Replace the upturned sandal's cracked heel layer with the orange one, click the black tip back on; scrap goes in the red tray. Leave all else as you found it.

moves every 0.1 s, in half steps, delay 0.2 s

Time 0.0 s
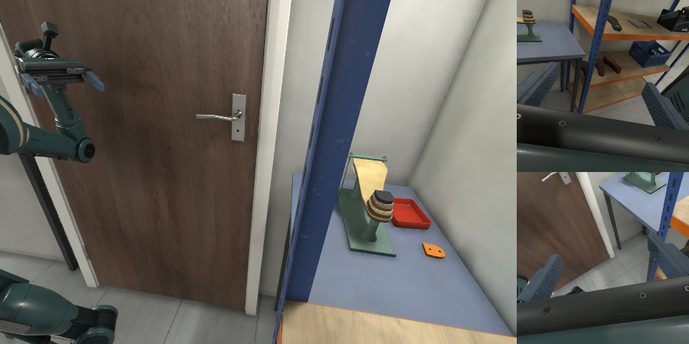C530 R443540277544543579586505449110e372556191 L398540396575522437436497423110e356603443

hold
L497500512492500499500
L491500529481498496500
L482516538467492493500
L476538539453486493500
L475558551445476496500e490606370
L479570573442466502500e458590364
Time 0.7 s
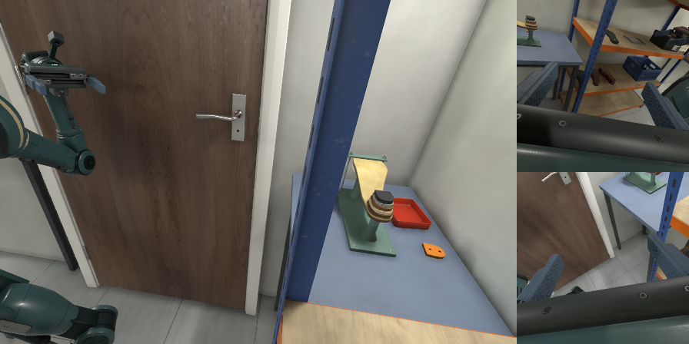C530 R443540277544543579586505449110e372556191 L395544403579503439440481422110e359617430

L482576578445458510500e426566371
L483578568452452519500e421544382
L475580567463448526500e436522404
L462586578469450531500
L452588577473454533500e427498437
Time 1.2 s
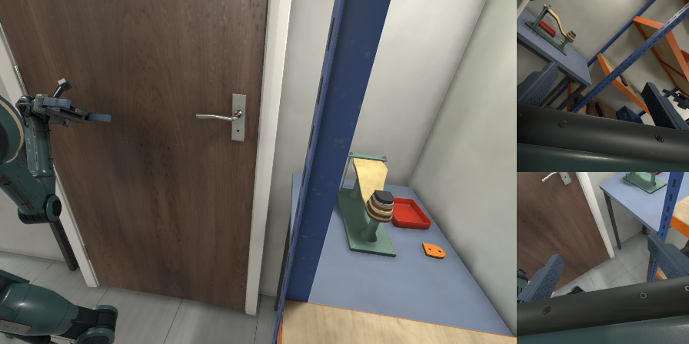C530 R443540277544543579586505449110e372557191 L390562420596490472472443423110e346633401

L444584560477460533500e419490438
L446572540481468530500
L458552522486478524500
L475530511493488513500
L488514503496494504500
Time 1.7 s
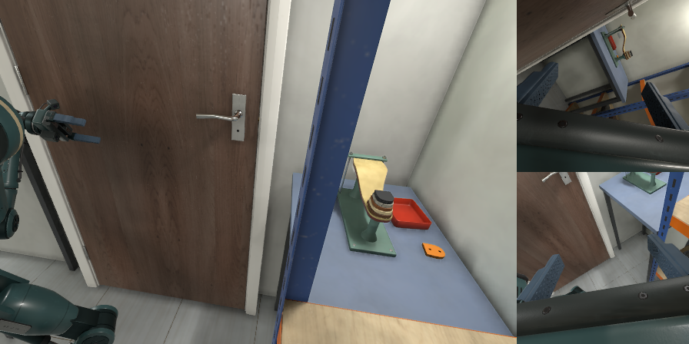C530 R443540277544543579586505449110e372557191 L376584436598516509518425436110e329632383

hold
hold
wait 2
R500498500 L502496500
R500488500e500488500 L500488500e500488504
R500472500e500472500 L500472500e500472502
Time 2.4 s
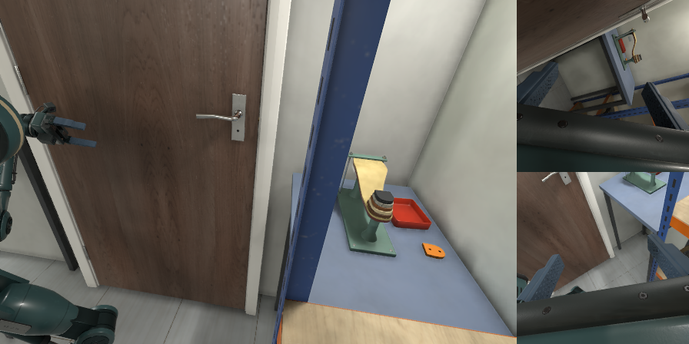C530 R443540277544543579586505449110e372557191 L374587437597520513523424439110e326632380

R500460500e502462500 L500458500e498460504
R500454500e504458500 L500454500e495456507
R500456500e504460500 L500458500e496458504
R500466500e496462500 L500468500e504462496
Re490474501 L500484500e507474491
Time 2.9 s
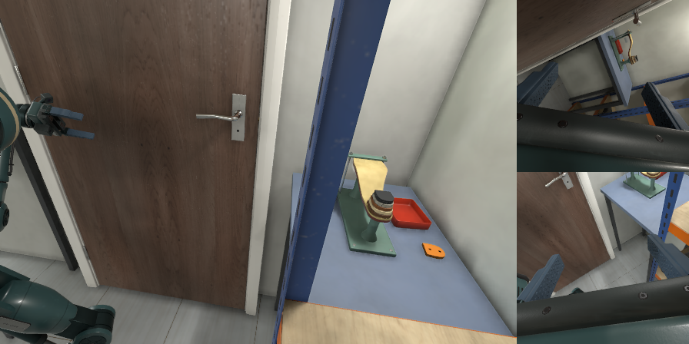C530 R443532277544543579586505449110e373549191 L374578437597520513523424439110e326625381

hold
hold
hold
R500498500
hold
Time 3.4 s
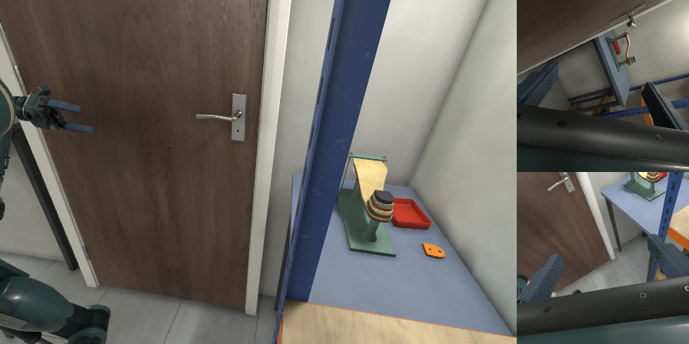C530 R443528277544543579586505449110e372544191 L374574437597520513523424439110e327619380

B502498494
B506495483
B511491470
B516487458
B520484447
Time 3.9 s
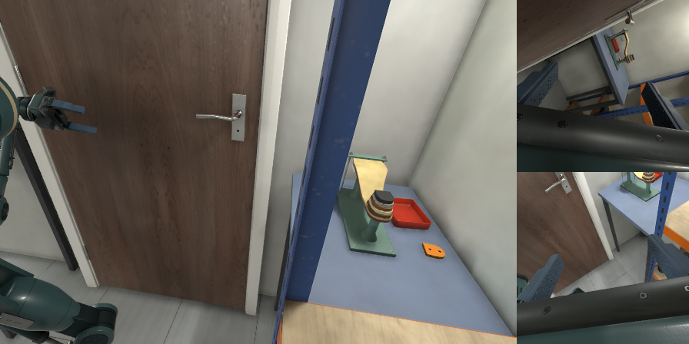C530 R444527272548543576583505445110e368544189 L382574435598520508520424438110e332619380

B523481438
B525479431
B526477428
B527476426
B527476425
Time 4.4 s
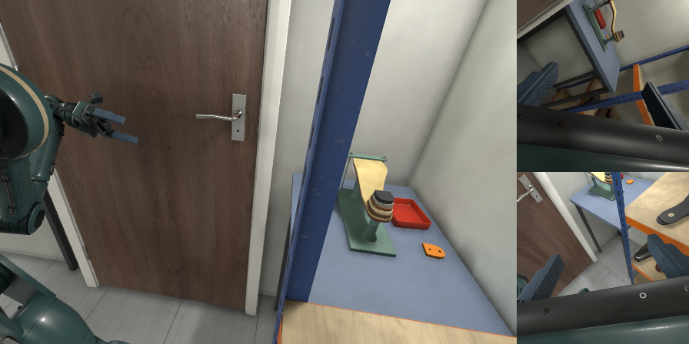C530 R444527243565543563568505427110e351544181 L423574416597520485505424435110e361619375

B526477426
B524479431
B522481439
B519484448
B515488459
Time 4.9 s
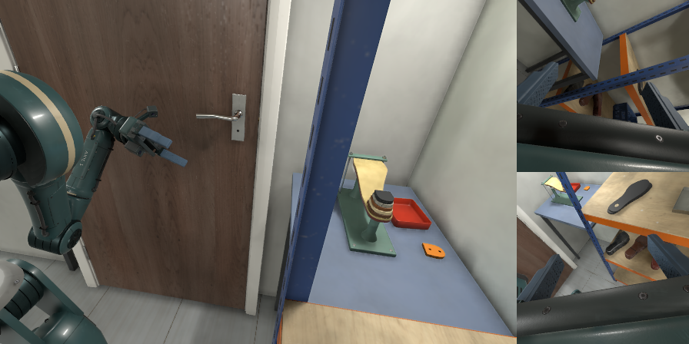C530 R436527212579543544546505411110e329544177 L461574385589520460488424436110e391619361

B511491470
B506495483
B502499492
B502505491
B505510481
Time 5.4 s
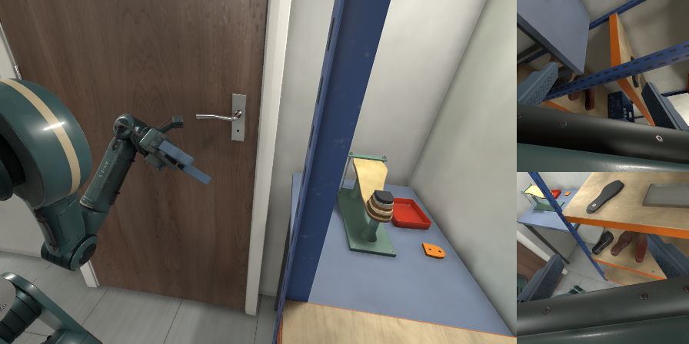C530 R430527202583543536537505407110e321544177 L473574371585520451481424437110e401619355

B509516468
B512521456
B514526446
B516529440
B518531433
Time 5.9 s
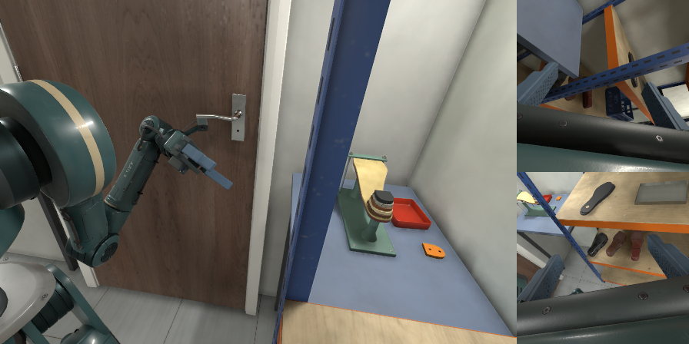C530 R427527203586543526527505404110e317544188 L488574366579520442475424440110e412619357

B519533430
B520534427
B520534428
B519533431
B518531435
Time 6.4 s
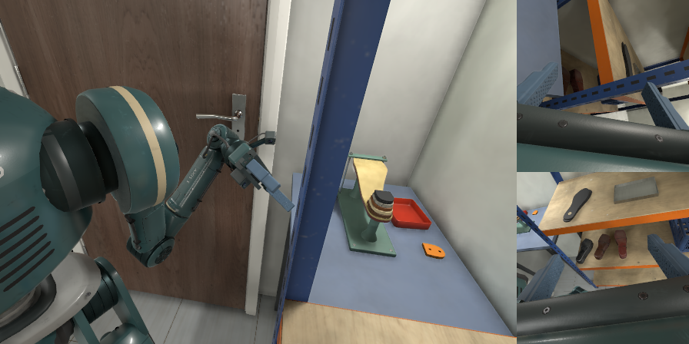C530 R420527206590543503501505400110e309544219 L521574348561520423460424449110e444619359

B516528441
B513523450
B510519459
B507514470
B505509481
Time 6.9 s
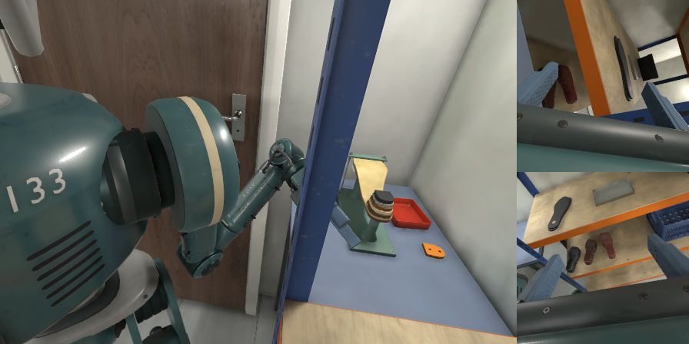C530 R415527210589543483479505402110e310544249 L545574326543520412450424459110e474619354

hold
hold
hold
hold
hold
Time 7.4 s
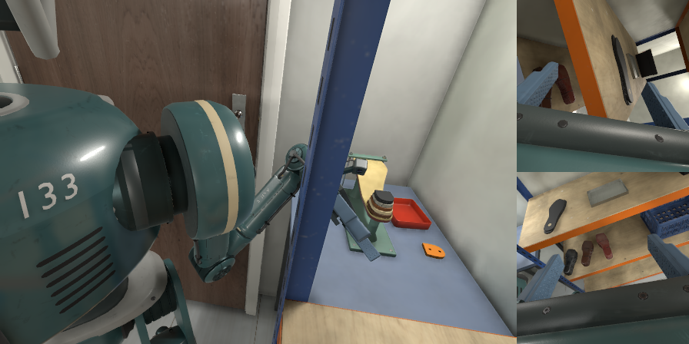C530 R413527211588543479474505403110e311544257 L549574321539520410448424461110e481619351

hold
L500500502
L510498515508494497500
L522496534517486494500
L534492555527480491500
L544488570535476490500
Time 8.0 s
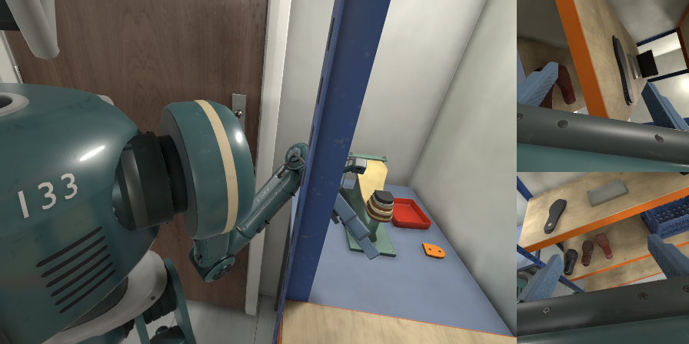C530 R413527211588543479474505403110e311544257 L549574322540521411448425458110e482619352

L549484583541472488500
L550482593545470487500
L548478597547470491500e505438590
L547476602548470495500e501428590
L543474602548472497500e508428576
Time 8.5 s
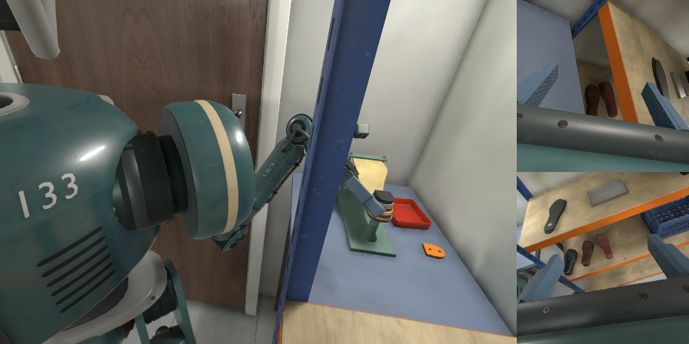C530 R414527211588543479474505403110e311544257 L562569345564545438457454422110e488607375

L537474601546474501500e513432563
L528476598541474506500
L519478586533476509500
L511482569525482509500
L505488550517486508500
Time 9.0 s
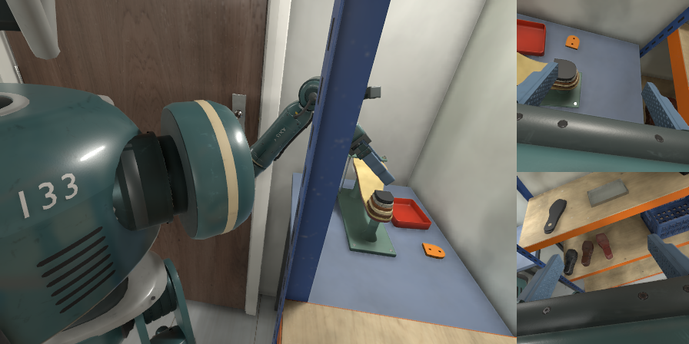C530 R413527211588543479474505403110e311544257 L572563371573564478480490403110e490588392

L503494526508492503500
hold
hold
hold
L510516495500500500460
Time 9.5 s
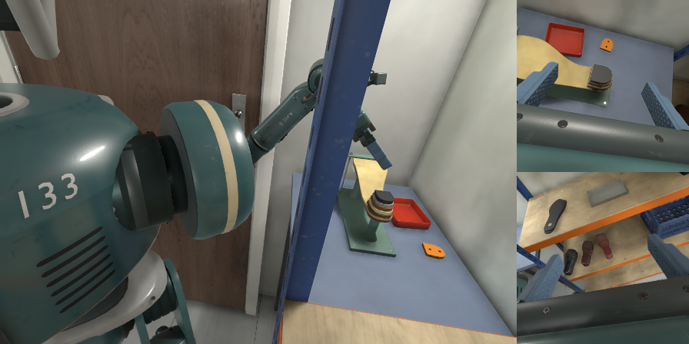C530 R413527211588543479474505403110e311544257 L573560380572569491488500401110e491583395

L523534492500502500460
L535548486500502500460
L539554486500502500462
L527550489
L512538495
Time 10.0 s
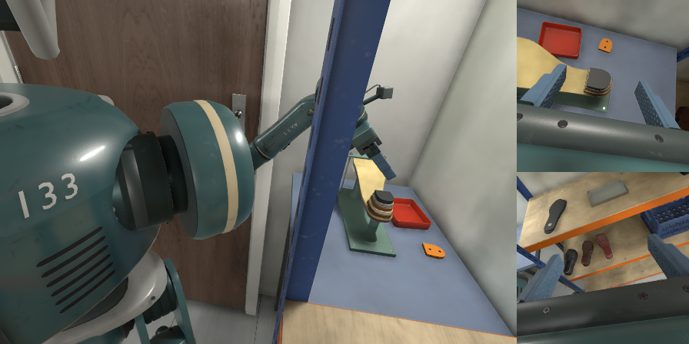C530 R413527211588543479474505403110e311544257 L579568378571569491487500401086e491586394

L502520498
L500506500
hold
hold
L506512499
L514524499
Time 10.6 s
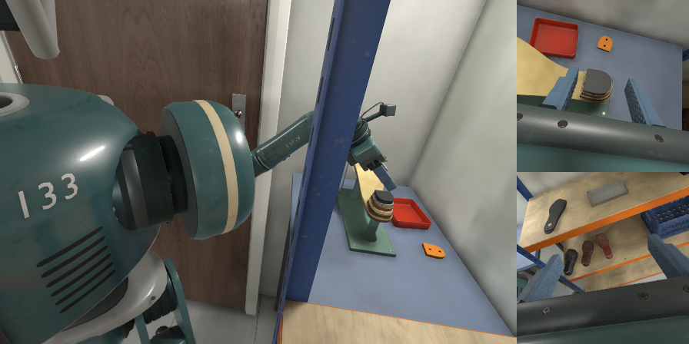C530 R413527211588543479474505403110e311544257 L581575377571569490487500401061e489590391

L516528498
L512526501
L508526501
L506524499
L502520500
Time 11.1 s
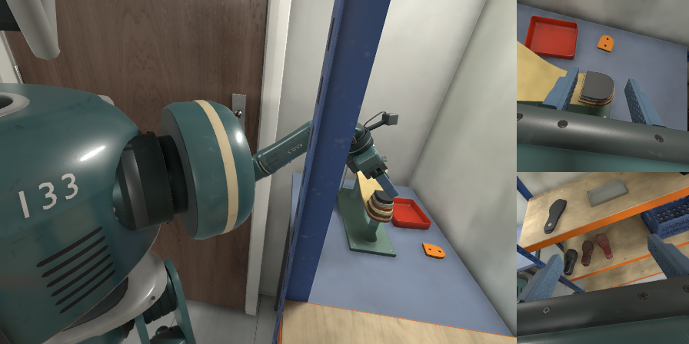C530 R414527211588543479474505403110e311544257 L584580377571569491487500401061e489592390

L500518498500500502460
L500512498500500500460
L502504500500500500460
L502500500500500500460
L502498498500500500490
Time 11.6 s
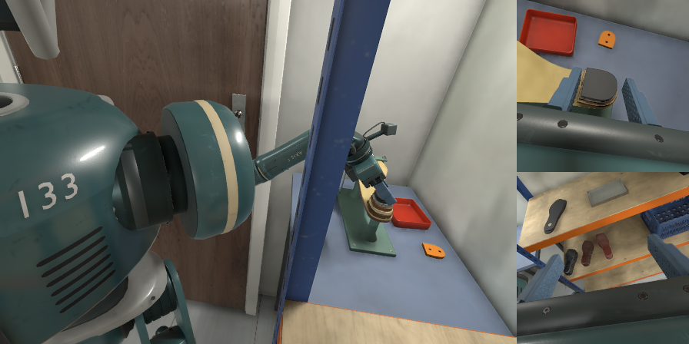C530 R413527211588543479474505403110e311544257 L585586377571570491487500401050e487594388

L502498498500500500490
L502498498500500500490
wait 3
L502490498500500498500
L502480498500500496500
L502470498499500494500
L502458498499500490500
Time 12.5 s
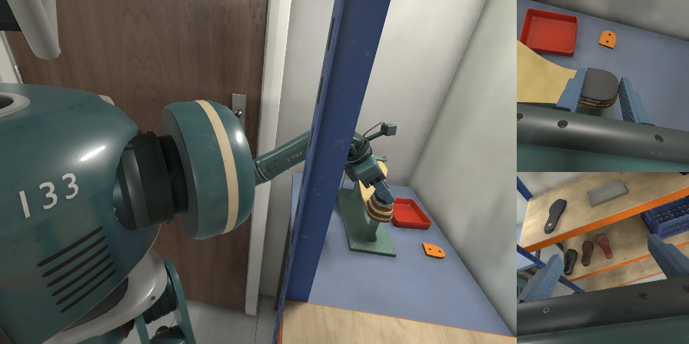C530 R414527211588543479474505403110e311544257 L585586377571570491487500401043e488594388

L502448498
L496456498
L498476500500502502500
L494482501
L474490499500508502500e490504499
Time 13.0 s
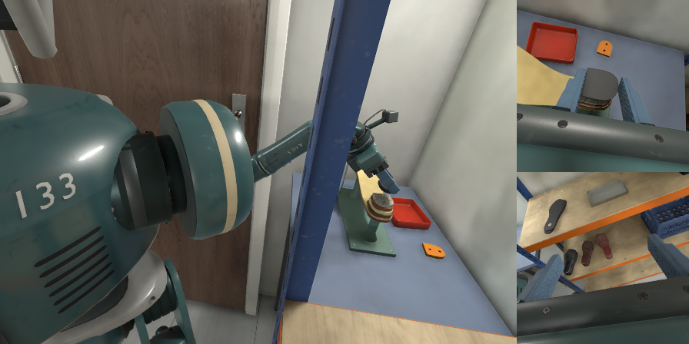C530 R414527211588543479474505403110e311544257 L585577377573568490486500401043e490591390

L454504499500518500500
L434526503498526502500
L422546504498532502500
L424566508500534502500
L435582511500534502500e433534453
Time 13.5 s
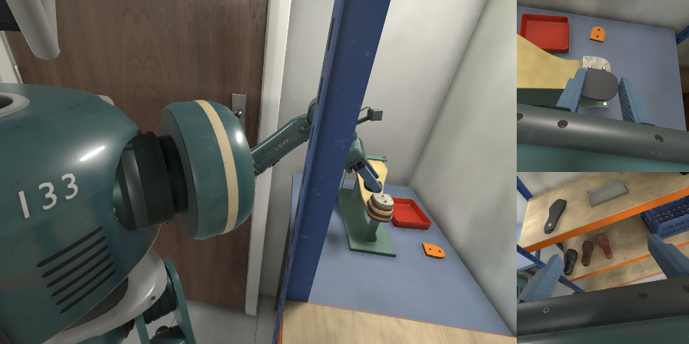C530 R413527211588543479474505403110e311544257 L571581377569568477469500405043e478595387

L447594512500534504500e449530455
L457600509500532504500e460524460
L468600505500526502500e468522463
L478598502500518500500e476520464
L488580501502510500500e487518471
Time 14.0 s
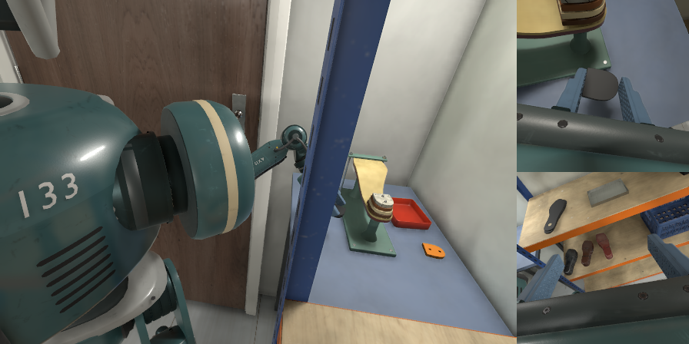C530 R413527211588543479474505403110e311544257 L558603380560569460444500417043e466602377

L494560501502504502500e494514479
L498542500
L500528500
L500514500
hold
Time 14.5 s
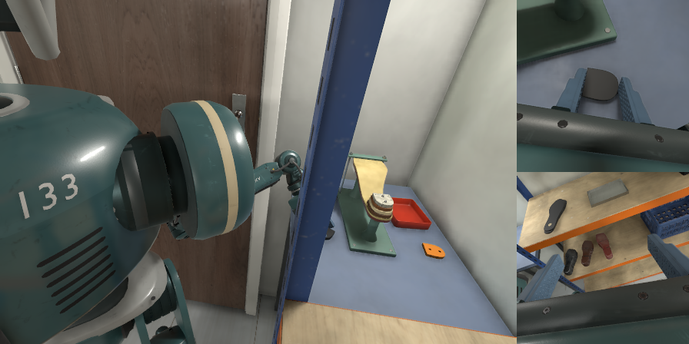C530 R413527211588543479474505403110e311544257 L556621380557569456439501421043e462606369

hold
L500504500
L500500502498500502512
hold
hold
hold
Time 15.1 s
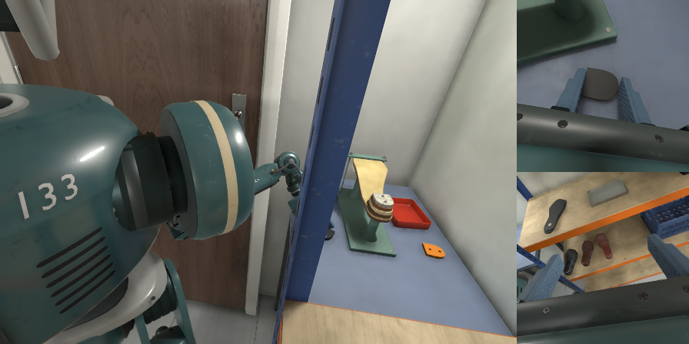C530 R413527211588543479474505403110e311544257 L556621380557569456439500421048e462606369

L500496500
L500482500
L500466500
L502454500500498500500
L506444501500492500511
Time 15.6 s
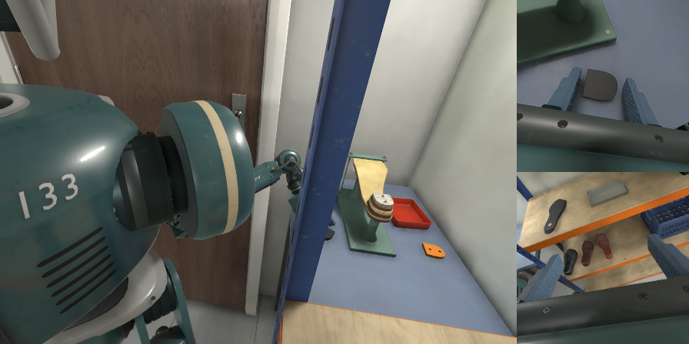C530 R413527211588543479474505403110e311544257 L556618380557569456439500421055e462606370

L512430501500486500500e514488521
L518420502502480500500e521486524
L526414499502472500500
L534410494500468500500
L542412494500468500500
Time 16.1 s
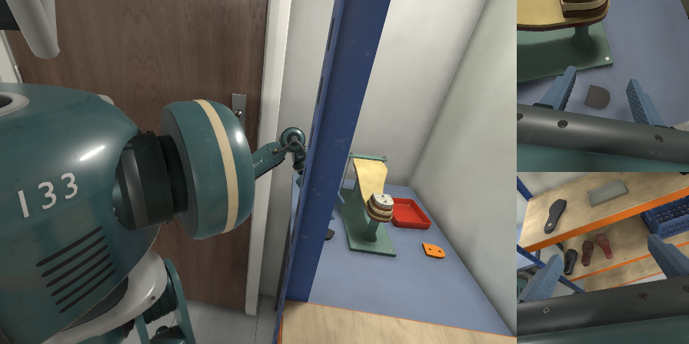C530 R413527211588543479474505403110e311544257 L559600380562570464449500414066e465602376

L551418491500466498500
L561434492500468498500
L568450493500474498500
L562468496500478500500
L548484497500484500500
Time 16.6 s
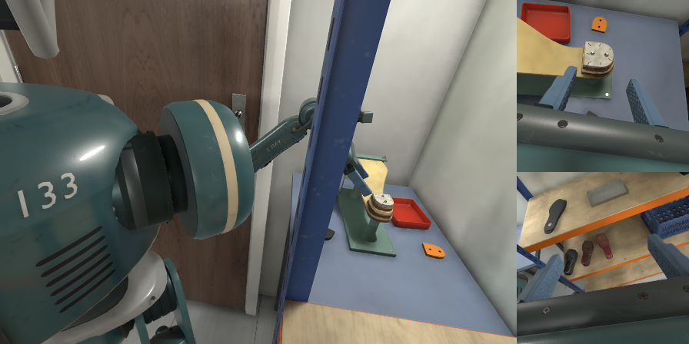C530 R413527211588543479474505403110e311544257 L573579378570570483477500403066e478594387

L526500497500492500500
L512510499500496498500
L504510500
hold
hold
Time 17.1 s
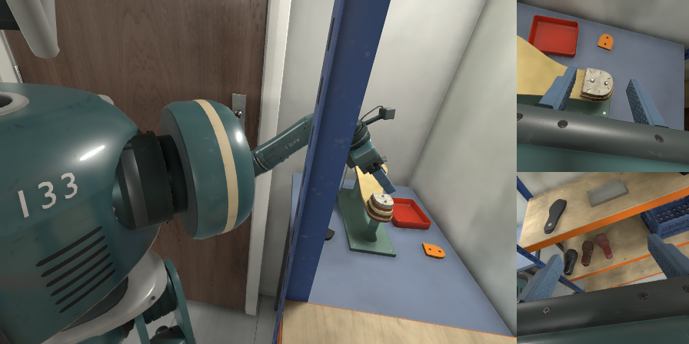C530 R413527211588543479474505403110e311544257 L582577377571570491487500401066e488590391

L506514499
L512526499
L514530497
L512526497
L508524499
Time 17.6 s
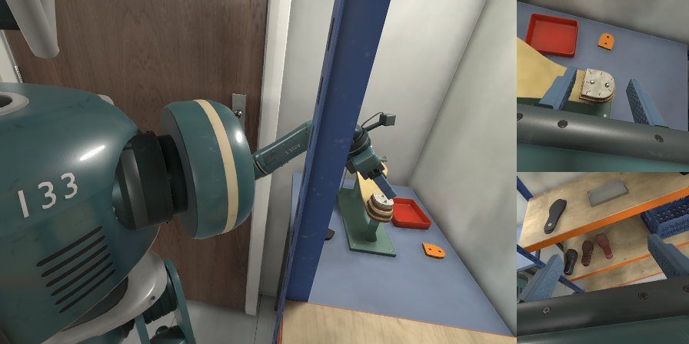C530 R414527211588543479474505403110e311544257 L584582377571569490487500401066e487592389

L504524500
L502522500e497514488
L500518500500500500460
L500510500500500500460
L502504500500500500460
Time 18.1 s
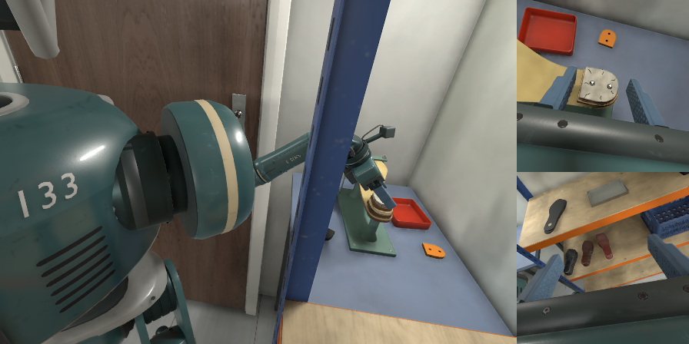C530 R413527211588543479474505403110e311544257 L585588377571569491487500401066e486596387

L502500500500500500460
L502500498500500500460
L500500498500500500490
L500500498500500500490
L500500498500500500490
hold
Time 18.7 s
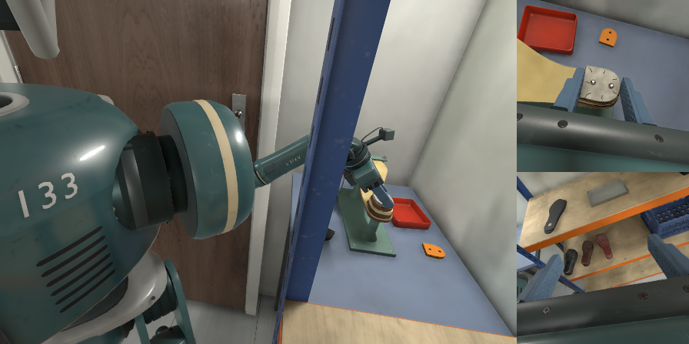C530 R414527211588543479474505403110e311544257 L585588377571570491487500401046e486596387

hold
L502482498
L502464500
L504452502500498500500
L510454503500492498500
L523472508500480500500
L535490512500468500500
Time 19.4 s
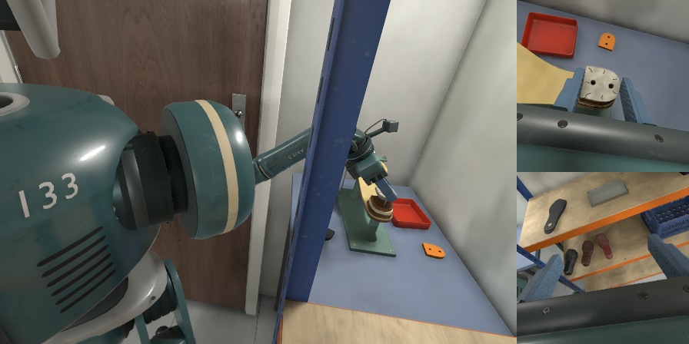C530 R413527211588543479474505403110e311544257 L586581377571570492488500401046e491591390

L548504515500454500500
L558514518502444498500
L563522522502440498500
L565526525502438500500
L565526527502438500500
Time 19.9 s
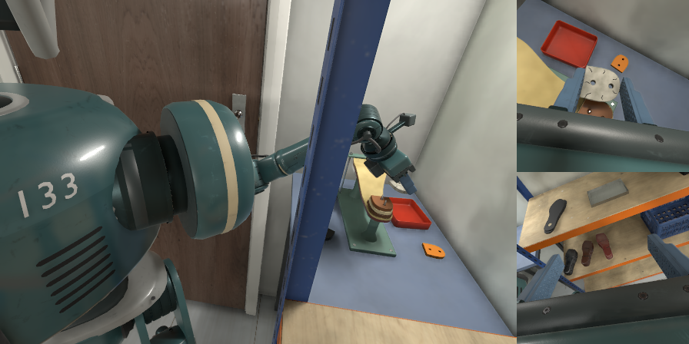C530 R413527211588543479474505403110e311544257 L598581381569570519527500404046e505588390

L563528530502438498500e579464486
L562532532500438498500e577448490
L556536536500438498500e579438486
L544540540502438500500e576446476
L532546541502438500500e571446470
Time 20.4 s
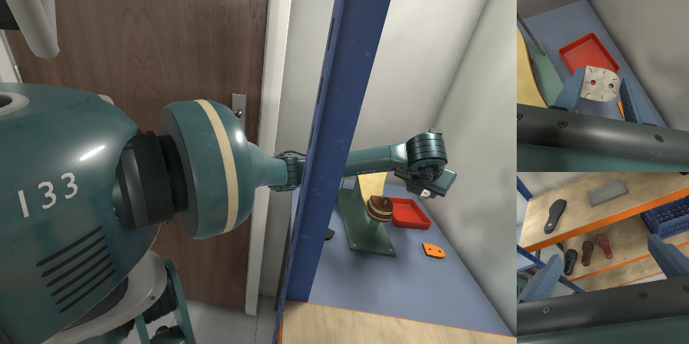C530 R413527211588543479474505403110e311544257 L616589389547570554576500435046e527576386

L518552540500438498500e565454465
L506556540500440498500e560456460
L500554536500446500500e552460456
L499548530500456500500e548458455
L498538520498470498500e538466464
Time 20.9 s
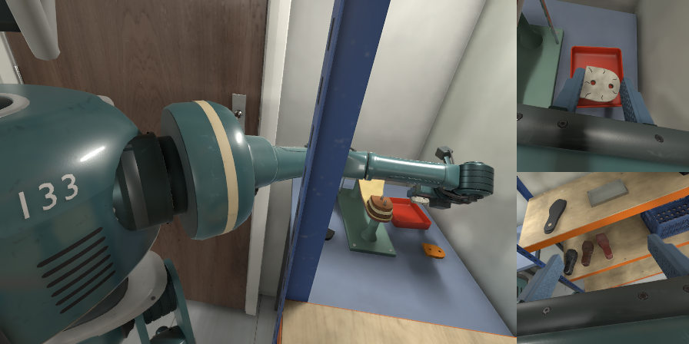C530 R413527211588543479474505403110e311544257 L622601399513569571598500482046e542566379

L499528514498480498500
L499516506
L500506502500498500500
hold
hold
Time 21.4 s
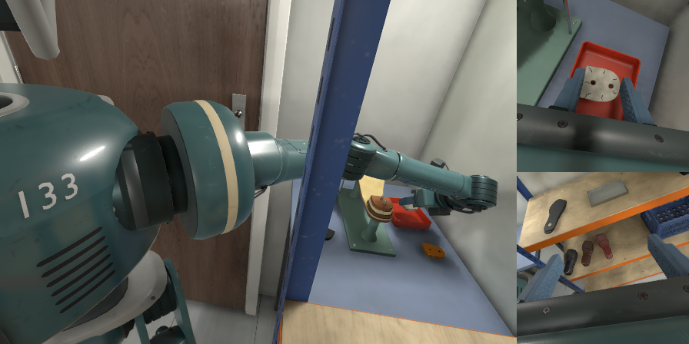C530 R414527211588543479474505403110e311544257 L622610404494570571600500509046e551558370

L501508492
L501520486
L501528488
L502532496
L500530500
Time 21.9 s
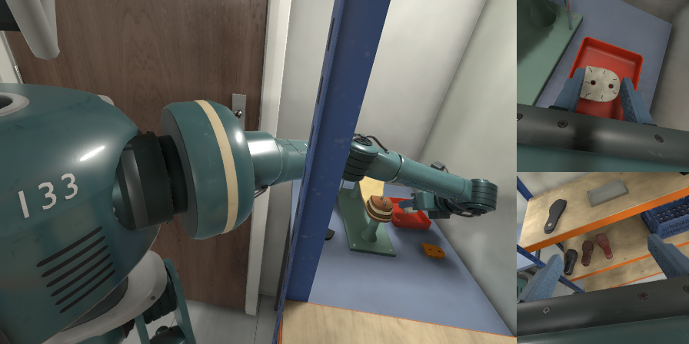C530 R413527211588543479474505403110e311544257 L622613402493569572600500509046e552559368

L500528498
L500522500
L502516500
hold
L500502500500502500500
